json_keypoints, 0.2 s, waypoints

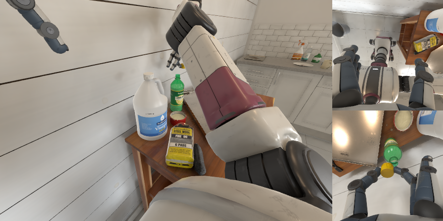R 506 -701 286, 12 -6 -99, 40 92 0, 25, tips 0 -23 145, 23 84 143, 0 20 146, -23 79 145. L 384 -67 444, 0 0 -100, 0 -100 0, 126, tips 0 76 145, 23 -74 147, 0 -74 147, -23 -74 147. Camera 133 -70 464, 52 -66 -54, -79 -61 0
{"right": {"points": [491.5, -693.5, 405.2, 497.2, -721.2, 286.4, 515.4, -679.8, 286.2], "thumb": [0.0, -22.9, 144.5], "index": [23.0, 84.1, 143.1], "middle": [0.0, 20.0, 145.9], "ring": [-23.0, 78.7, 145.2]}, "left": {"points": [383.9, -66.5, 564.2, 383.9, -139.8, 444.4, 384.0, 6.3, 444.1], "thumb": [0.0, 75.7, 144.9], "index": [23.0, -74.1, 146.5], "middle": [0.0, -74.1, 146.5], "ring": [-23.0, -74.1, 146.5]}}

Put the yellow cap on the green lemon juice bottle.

{"right": {"points": [512.2, -684.8, 392.1, 524.0, -704.0, 273.3, 533.0, -675.0, 273.4], "thumb": [0.0, -10.4, 140.6], "index": [23.0, 88.4, 140.1], "middle": [0.0, 1.5, 139.0], "ring": [-23.0, 78.6, 145.2]}, "left": {"points": [383.5, -67.0, 564.4, 383.6, -140.2, 444.5, 383.7, 5.9, 444.3]}}
